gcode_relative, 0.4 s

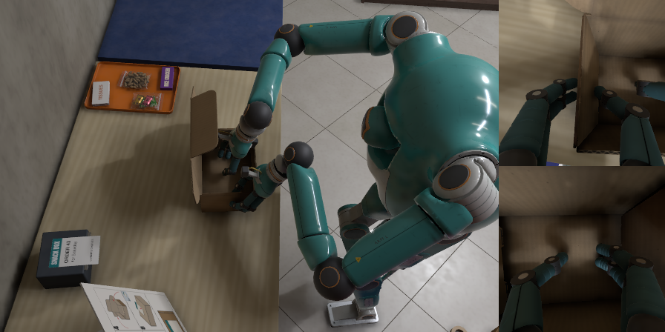R 527 -86 22, 35 -6 -94, 3 -100 7, 41, tips 0 -30 145, 12 29 147, -12 28 147. L 499 58 52, 61 1 -79, 3 -100 0, 23, tips 0 27 146, 12 -13 147, -12 -14 147. Base. Camera 552 753 1171, -7 -58 -81, -100 5 4

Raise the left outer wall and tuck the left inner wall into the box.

T1 G91 G1 X-0.7 Y0.6 Z-0.5 A0.3 B0.1 C0.1 S44.4
T1 M100 (middle) 0.0 1.3 -0.5
T2 G91 G1 X0.0 Y0.0 Z0.0 A0.0 B0.0 C0.0 S0.0
T2 M100 (thumb) 0.0 -25.8 -12.2
T2 M100 (index) 0.0 15.5 -9.4
T2 M100 (middle) 0.0 18.4 -9.5
